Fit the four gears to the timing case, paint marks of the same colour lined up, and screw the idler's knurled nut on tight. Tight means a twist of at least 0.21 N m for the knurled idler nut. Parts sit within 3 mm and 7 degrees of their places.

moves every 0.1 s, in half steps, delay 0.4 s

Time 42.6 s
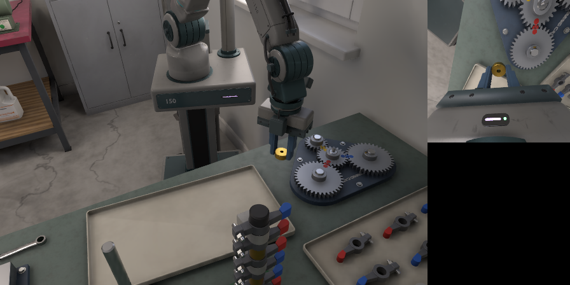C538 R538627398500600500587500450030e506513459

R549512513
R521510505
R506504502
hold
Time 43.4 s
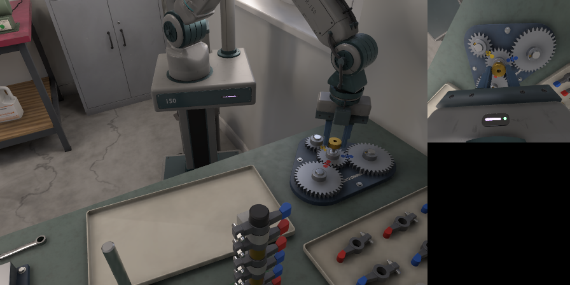C538 R569629407500600501595500469030e520520461

R501520498
R500520500500502500500
R498514499500520500500
R500506500500546500500
R499504502500580500500
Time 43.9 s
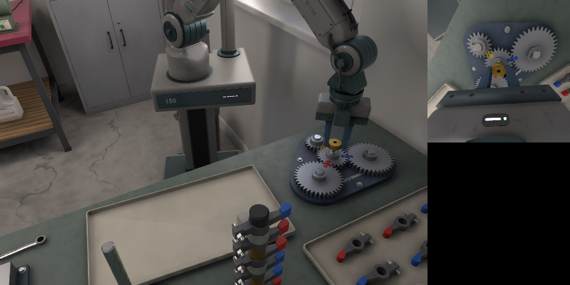C538 R569630406500600500595500469030e521520460

R499504502501606498500e530504527
R499504502501620498500
R497504500500622500500
R497504500500622500500
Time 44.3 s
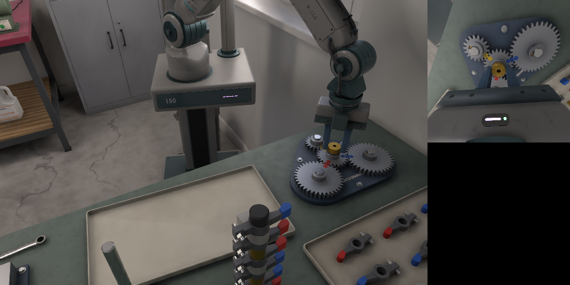C538 R569632407500600500589500455030e522521460

R499504502501624498500e533512529
R499504502501624498500
R499504502501622498500
R499504502503622500500
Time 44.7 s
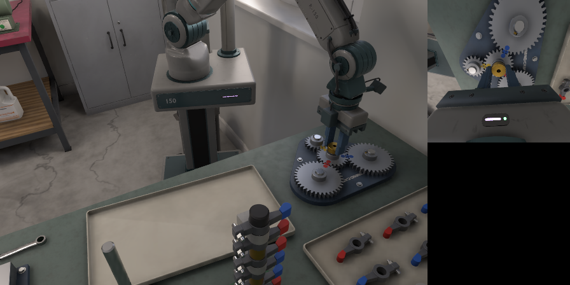C538 R569633407500600500529500404030e528522466

R499504502503622500500e534520525
R497504500503624500500
R497504500501624498500
R497506500501622498500e531524525
